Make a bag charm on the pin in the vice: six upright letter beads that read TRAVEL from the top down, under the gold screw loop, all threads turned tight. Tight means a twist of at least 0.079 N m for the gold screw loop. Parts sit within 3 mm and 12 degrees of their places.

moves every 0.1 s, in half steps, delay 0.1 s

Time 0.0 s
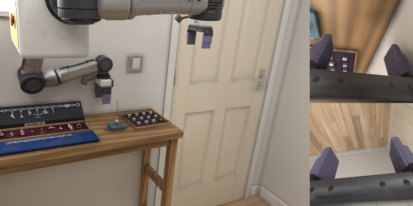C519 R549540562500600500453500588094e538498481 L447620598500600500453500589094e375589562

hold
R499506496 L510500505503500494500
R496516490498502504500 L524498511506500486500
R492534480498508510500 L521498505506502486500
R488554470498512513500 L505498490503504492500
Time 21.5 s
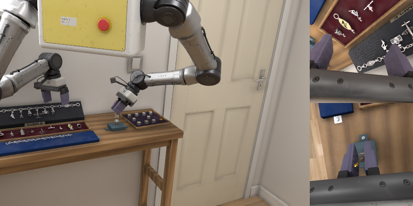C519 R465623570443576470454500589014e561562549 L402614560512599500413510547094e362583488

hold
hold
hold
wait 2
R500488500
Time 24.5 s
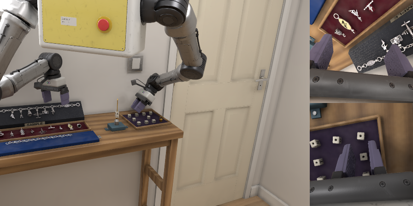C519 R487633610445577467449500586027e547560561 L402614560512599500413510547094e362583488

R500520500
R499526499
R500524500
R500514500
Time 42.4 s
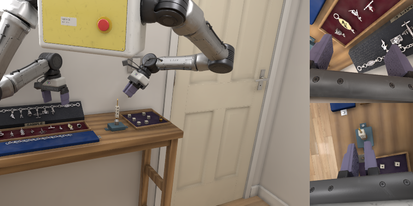C519 R475602575443577470454500589014e573549551 L402614560512599500413510547094e362583488

R447498473
R468502484
R485502492
hold
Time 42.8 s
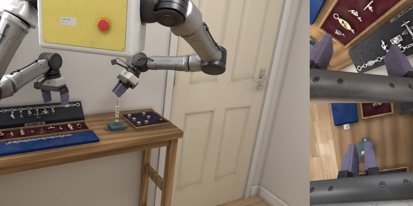C519 R465601570443577470453500588014e567552554 L402614560512599500413510547094e362583488

R500500500
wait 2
R500506500
R500512500
R501516499
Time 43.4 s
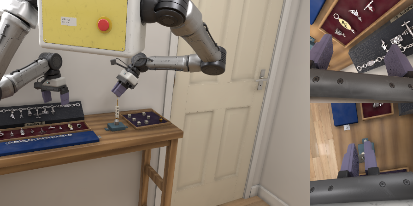C519 R465602570443577470453500588014e566553554 L402614560512599500413510547094e362583488

R500520500
R500530500
R500536500
R500534500
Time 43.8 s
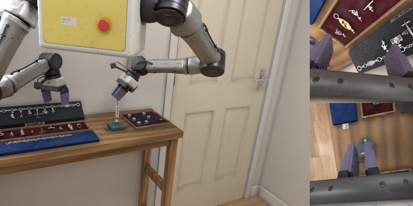C519 R465607569443577470453500588014e565556553 L402614560512599500413510547094e362583488

R500528500500500500510
R500516500
hold
hold
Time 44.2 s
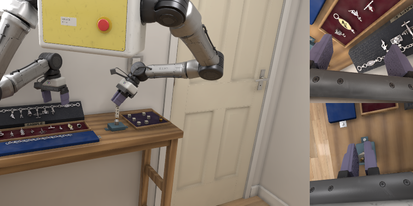C519 R465612570443577470453500588014e564557552 L402614560512599500413510547094e362583488

hold
hold
hold
hold
R501488501
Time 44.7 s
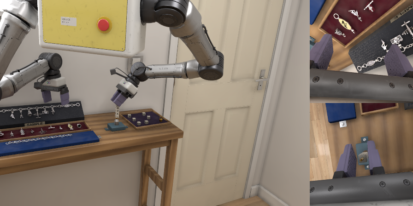C519 R465612570443577470453500588024e564557552 L402614560512599500413510547094e362583488

R504472502500500500503e508482509
R507450504e517470512
R514438509
R535454519500498500500
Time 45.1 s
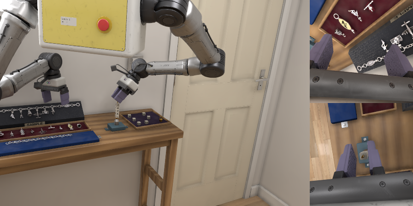C519 R466606570443577470453500588024e566554554 L402614560512599500413510547094e362583488

R557480529500496500500
R574512535499496501500
R580540538499494501500
R577560538500492500500
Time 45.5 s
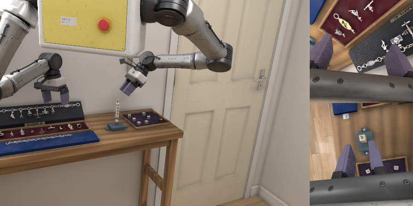C519 R476601575444577469452500587027e572549552 L402614561512599500413511547094e362583488

R573570536500492500500
R568576535500492500500
R564580530501492499500
R549580523501494499500
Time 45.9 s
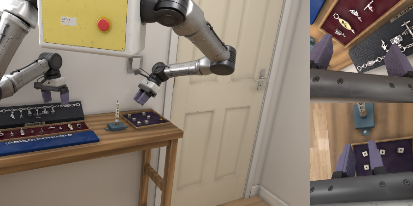C519 R492616583445576465447500585027e574551548 L402614560512599500413510547094e362583488

R534578515
R515560508
R504538504
R500518503
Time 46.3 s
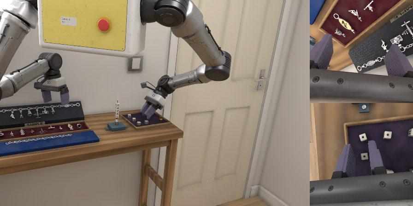C519 R500631587446576464444500583027e569557547 L402614560512599500413510547094e362583488

R500506500
hold
hold
R500510500500498500500
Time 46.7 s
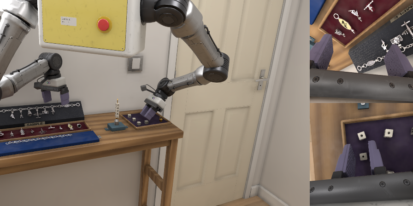C519 R500633587447576464444500583027e568558547 L402614560512599500413510547094e362583488

R500520500
R499526499
R499524499
R500514500
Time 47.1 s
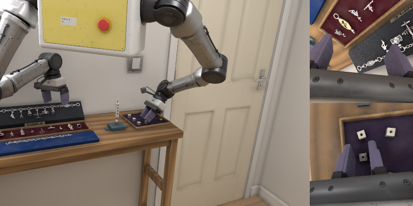C519 R500637587447576463444500583027e566560547 L402614560512599500413510547094e362583488

hold
hold
R500500500500500500483
hold
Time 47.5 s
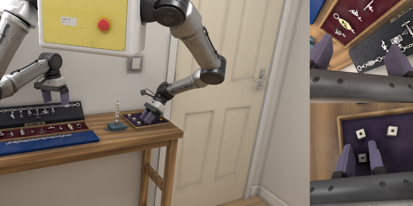C519 R500639587447576464444500583027e565561547 L402614560512599500413510547094e362583488

hold
hold
hold
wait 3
R500488500
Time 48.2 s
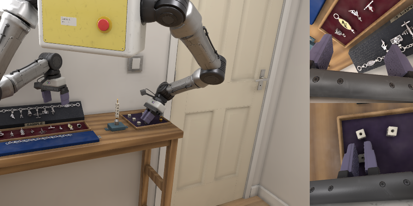C519 R500639587447576463444500583014e565561548 L402614560512599500413510547094e362583488

R500472500
R496444498
R487422495500502500500
R469412485500504500500e532460505
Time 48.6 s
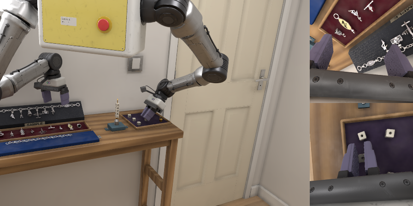C519 R499633587447576464444500583014e568558547 L402614560512599500413511547094e362583488

R450414476500506500500
R434418468499506501500
R429424465499508501500
R427430464499508501500
